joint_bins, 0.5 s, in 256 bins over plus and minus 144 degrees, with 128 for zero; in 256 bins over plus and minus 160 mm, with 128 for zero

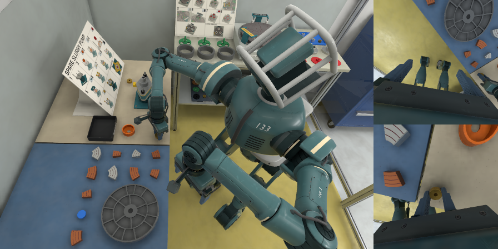R joints 54 76 -61 135 -100 92 -118, 312 -286 23, 0 0 -100, -10 -100 0, 28. L joints 111 23 -83 95 -69 103 -104, 413 56 247, 0 0 -100, 0 -100 0, 110. Torso joints 299. Base. Camera 627 235 889, -42 -45 -79, -79 61 8

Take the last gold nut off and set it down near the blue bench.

127 127 127 127 126 127 128 0 128 128 128 128 128 128 128 255 128 128 128 128
